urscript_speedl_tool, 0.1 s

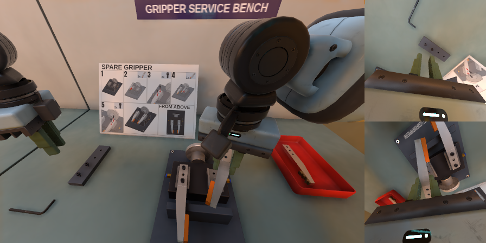R 89 231 169, 2 100 1, -92 2 39, 21. L -310 228 222, 0 100 0, -28 0 96, 19. Base. Head 0 35. Camera 374, 0 57 82, 100 0 0

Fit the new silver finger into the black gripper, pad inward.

speedl(in_tool([0.047, 0.006, 0.112, 0.02, 0.05, -0.80]), a=5) # right
rq_move(255) # right
speedl(in_tool([0.000, 0.000, 0.000, 0.00, 0.00, 0.00]), a=5) # left
rq_move(212) # left
set_base([0.000, 0.000, 0.00])
set_head([0.00, 0.00])
